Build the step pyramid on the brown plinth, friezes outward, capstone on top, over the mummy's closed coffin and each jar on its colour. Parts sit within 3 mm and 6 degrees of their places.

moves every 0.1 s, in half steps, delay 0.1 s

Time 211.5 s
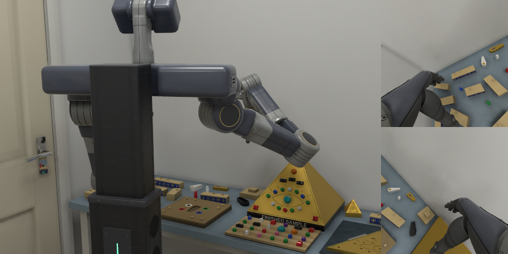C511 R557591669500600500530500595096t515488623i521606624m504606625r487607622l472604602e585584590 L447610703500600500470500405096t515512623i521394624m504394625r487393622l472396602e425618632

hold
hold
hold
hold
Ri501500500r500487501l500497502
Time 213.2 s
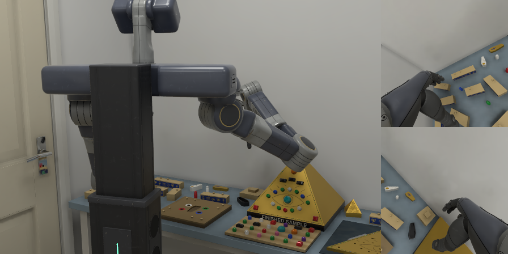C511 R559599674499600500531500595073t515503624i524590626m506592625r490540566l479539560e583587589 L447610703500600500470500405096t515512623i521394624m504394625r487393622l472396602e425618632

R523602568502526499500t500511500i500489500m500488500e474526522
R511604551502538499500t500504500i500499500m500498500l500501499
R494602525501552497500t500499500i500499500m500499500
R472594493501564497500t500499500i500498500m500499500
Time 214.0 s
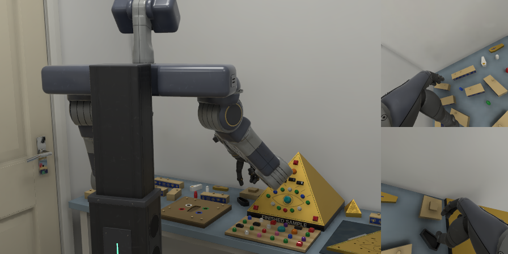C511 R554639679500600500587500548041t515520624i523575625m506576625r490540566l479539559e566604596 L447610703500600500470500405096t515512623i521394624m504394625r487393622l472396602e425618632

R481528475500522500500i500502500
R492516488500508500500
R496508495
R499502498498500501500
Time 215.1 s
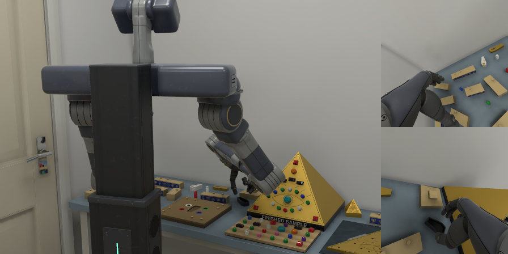C511 R550645674500600500594500534045t515518624i524576625m506577625r490540566l479539559e560608596 L447610703500600500470500405096t515512623i521394624m504394625r487393622l472396602e425618632

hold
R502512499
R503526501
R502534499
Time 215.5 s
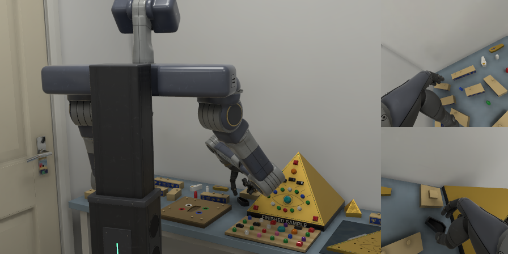C511 R550647674500600500594500534045t515518624i524576625m506577625r490540566l479539559e560609596 L447610703500600500470500405096t515512623i521394624m504394625r487393622l472396602e425618632

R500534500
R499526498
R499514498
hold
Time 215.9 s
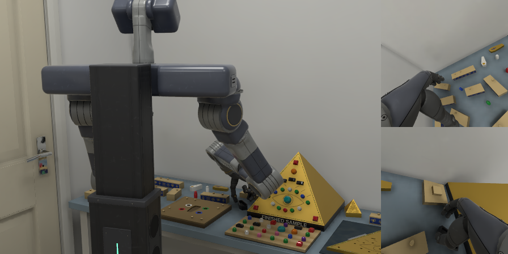C511 R550653674500600500594500534045t515517624i524576625m506577625r490540566l479539559e558611594 L447610703500600500470500405096t515512623i521394624m504394625r487393622l472396602e425618632

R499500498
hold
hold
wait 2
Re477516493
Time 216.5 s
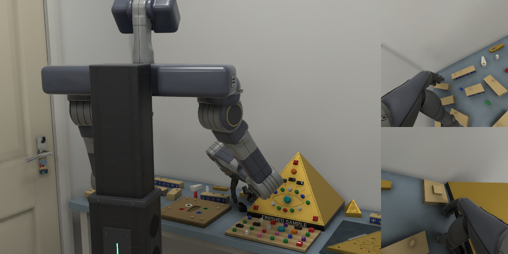C511 R550654674500600500594500534045t515517624i524576625m506577625r490540566l479539559e558611594 L447610703500600500470500405096t515512623i521394624m504394625r487393622l472396602e425618632

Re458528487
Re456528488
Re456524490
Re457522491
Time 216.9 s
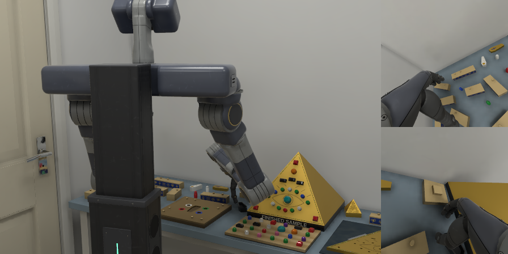C511 R550654674500600500594500534045t515517624i524576625m506577625r490540566l479539559e551615591 L447610703500600500470500405096t515512623i521394624m504394625r487393622l472396602e425618632

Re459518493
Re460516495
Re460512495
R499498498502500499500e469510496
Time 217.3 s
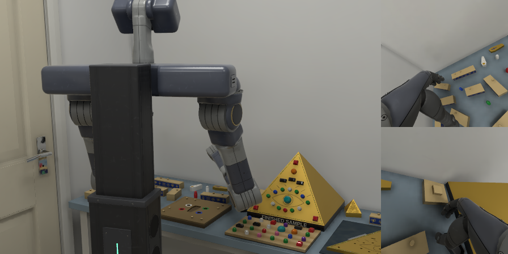C511 R550654674500600500594500534045t515517624i524576625m506577625r490540566l479539559e542620589 L447610703500600500470500405096t515512623i521394624m504394625r487393622l472396602e425618632

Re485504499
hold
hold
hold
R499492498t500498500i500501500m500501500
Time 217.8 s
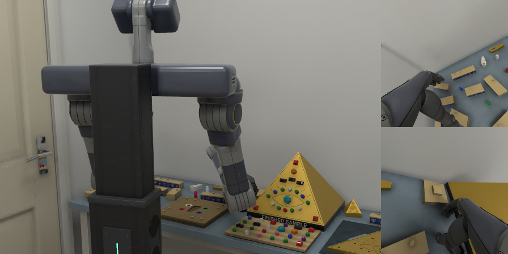C511 R550654674500600500594500534045t515517624i524576625m506577625r490540566l479539559e537621589 L447610703500600500470500405096t515512623i521394624m504394625r487393622l472396602e425618632

R499480498
R499460498t500499500i500501500
R503448497
R514456493500504500500
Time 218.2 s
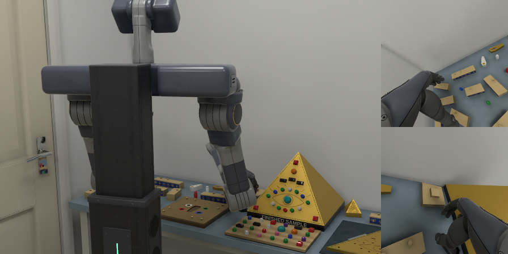C511 R550648674500600500594500534047t515516624i524577625m506578625r490540566l479539559e538621590 L447610703500600500470500405096t515512623i521394624m504394625r487393622l472396602e425618632

R527472486500506500500
R533488472500512500500
R528496459500516500500
R500500445500518500500
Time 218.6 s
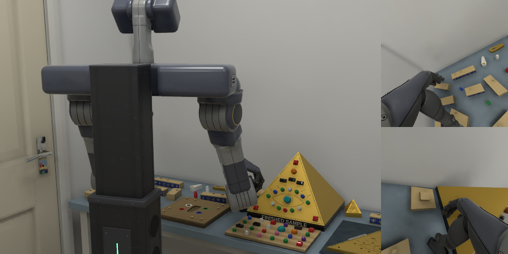C511 R556643670500600501596500527047t515516624i524577625m506578625r490540566l479539559e539620590 L447610703500600500470500405096t515512623i521394624m504394625r487393622l472396602e425618632

R469500439500518500500
R455504448500514500500
R458508464500510500500
R476510481
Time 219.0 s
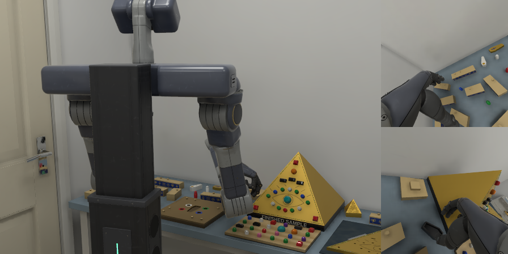C511 R550643658500600501599500516047t515516624i524577625m506578625r490540566l479539559e535623583 L447610703500600500470500405096t515512623i521394624m504394625r487393622l472396602e425618632

R491508492
hold
R499502498
hold
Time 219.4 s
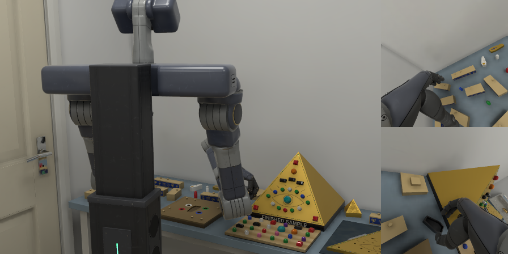C511 R547645657500600501599500515047t515516624i524577625m506578625r490540566l479539559e533624581 L447610703500600500470500405096t515512623i521394624m504394625r487393622l472396602e425618632

hold
R502512499498502501500
R503528501498506501500
R500536500
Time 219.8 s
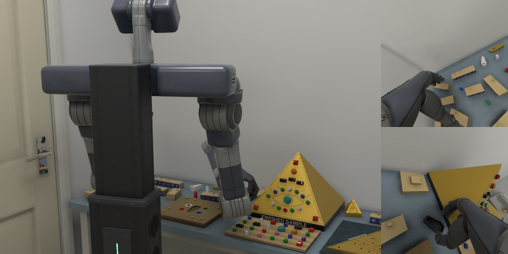C511 R548647657500600500599500514047t515516624i524577625m506578625r490540566l479539559e533624581 L447610703500600500470500405096t515512623i521394624m504394625r487393622l472396602e425618632

R499536498
R501524497
R501512497
Rm500501501
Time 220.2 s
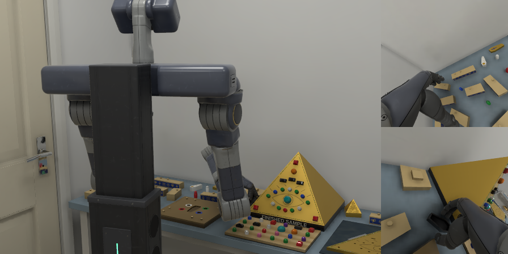C511 R548653657500600500599500512046t515516624i524577625m506576625r490540566l479539559e532624579 L447610703500600500470500405096t515512623i521394624m504394625r487393622l472396602e425618632

R501504497
Rm500502501
hold
Rm500503500
Rm500504500
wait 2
Rt500508500i500492500m500493500
Rt500512500i500488500m500489500
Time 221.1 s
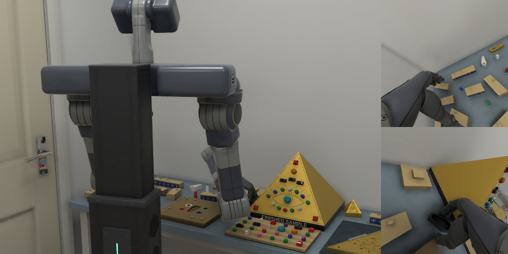C511 R547654657500600500599500512046t515516624i524577625m507576625r490540566l479539559e532624579 L447610703500600500470500405096t515512623i521394624m504394625r487393622l472396602e425618632

Rt500511500i500488500m500488500
Rt500501500i500499500m500499500
Rt500507498i500499499m499498498r500500499l500500499
Rt501516496i499495498m499494497r500500497l500500497
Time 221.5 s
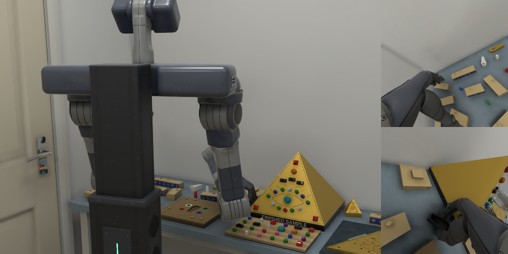C511 R548654657500600500599500512028t515524625i524566626m507568626r490540566l479539559e532625579 L447610703500600500470500405096t515512623i521394624m504394625r487393622l472396602e425618632

Rt502519495i499492498m499491497
Rt501517495i499492498r500500497l501500497
Rt501518495i499490498m500488497r500500497
Rm500488496r500500497l500501498
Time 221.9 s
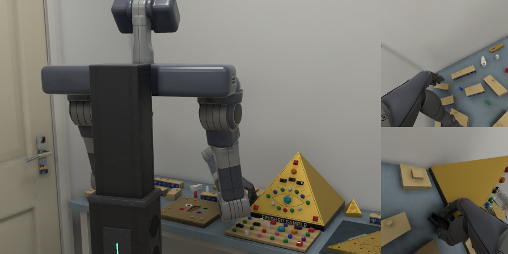C511 R548654657500600500599500512025t515528624i524567625m506568625r490540563l479539556e532625579 L447610703500600500470500405096t515512623i521394624m504394625r487393622l472396602e425618632

Ri499490497r500500497l500500498
Rt501519494r500500497l500500498
hold
R499494498i499491498r500501498l500501498
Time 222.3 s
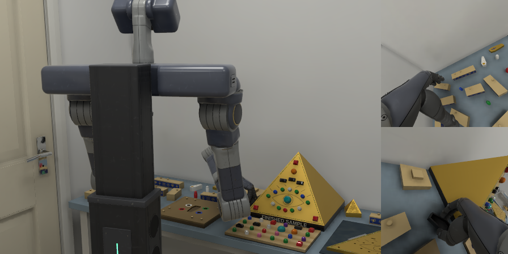C511 R548654657500600500599500512025t515527624i524565625m506567625r490540559l479540553e532625579 L447610703500600500470500405096t515512623i521394624m504394625r487393622l472396602e425618632

R499486498
R499470498
R499450498r499501499l500501499
R497450499500496500500
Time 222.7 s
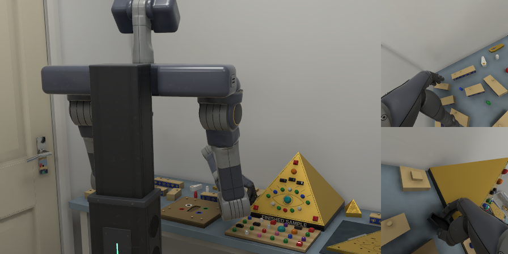C511 R548651657500600500599500512025t515527624i524565625m506567625r491540557l479541552e532624580 L447610703500600500470500405096t515512623i521394624m504394625r487393622l472396602e425618632

R493468498500488500500
R484484495500474500500r500502499
R475494494500460500500
R466498493500444500500
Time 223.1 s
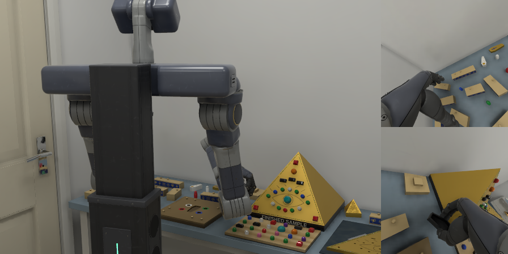C511 R546643657500600500597501522025t515527624i524565625m506567625r490542556l478542551e533624581 L447610703500600500470500405096t515512623i521394624m504394625r487393622l472396602e425618632

R458500493500432500500
R455500492502428499500
R452500491502424499500
R452498491500424500500
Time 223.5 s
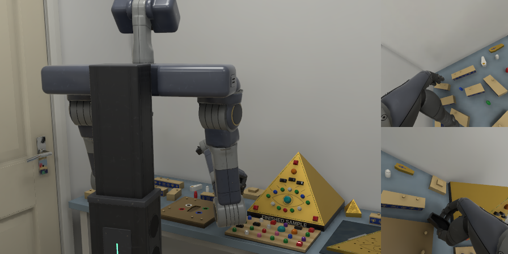C511 R537643656500600500576500565025t515527624i524565625m506567625r490543556l478542551e527626569 L447610703500600500470500405096t515512623i521394624m504394625r487393622l472396602e425618632

R452498491500424500500
R453500493500424500500
R453500493502424499500
R454500490502422499500
